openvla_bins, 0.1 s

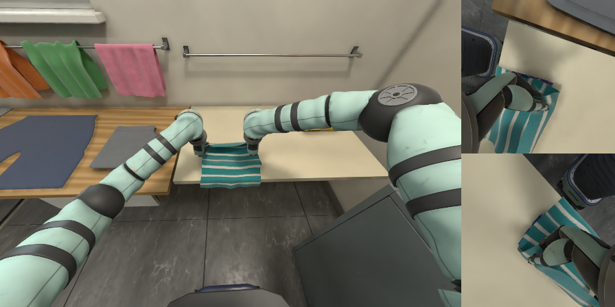R 91 -39 657, 3 -25 97, -3 97 25, 0, tips 12 33 106, 19 40 105, 4 42 106. L -101 -35 649, 29 -21 93, 21 -94 -27, 0, tips 13 -32 106, 18 -41 105, 6 -41 106. Base. Head -3 34. Camera 1271, 1 -67 -75

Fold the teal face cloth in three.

128 131 126 127 128 128 0 128 128 128 128 128 128 128 128 128 128 132 126 127 127 129 0 128 128 128 128 128 128 128 128 128 128 128 128 128 128
